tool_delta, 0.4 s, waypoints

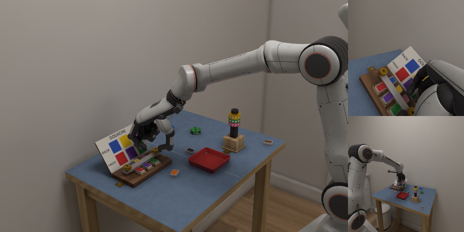R -92 675 1188, 0 100 0, -96 0 27, 21, tips 24 36 154, 24 96 157, 9 62 105, -14 57 94, -31 56 84. Camera 739, -1 42 91, 100 3 0

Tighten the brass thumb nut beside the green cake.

R473503508500500449499t500500501i500500500m500500500r500500499l500500500
